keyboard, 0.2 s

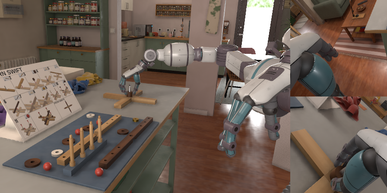R -81 425 1529, -2 100 -1, -100 -2 -10, 28, tips 21 35 153, 30 81 155, 6 85 154. L 236 242 515, 0 100 0, 90 0 44, 119, tips 21 14 152, 30 -130 154, 6 -130 154. Base. Camera 1331, 1 28 96, 100 -3 0

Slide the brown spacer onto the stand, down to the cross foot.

R> a4 r15 s8 z11 thumb 0 -7 1 index 0 7 0 middle 0 7 0
